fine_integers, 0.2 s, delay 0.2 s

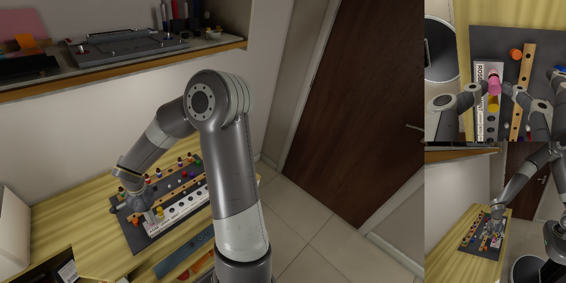R 497 101 113, 5 1 -100, 100 7 5, 18, tips 0 -23 176, 30 95 176, 0 18 178, -30 94 177. Base. Camera 10 110 841, 64 -42 -64, -56 -83 0
49685,10081,11339,21226,22736,598,1803,0,-2307,17561,3034,9492,17638,0,1826,17777,-3034,9446,17660,0,0,0

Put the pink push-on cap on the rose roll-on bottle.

49727,10074,10396,21222,22728,619,341,0,-1383,17266,3034,9481,17646,0,416,17273,-3034,9494,17635,9,0,-3
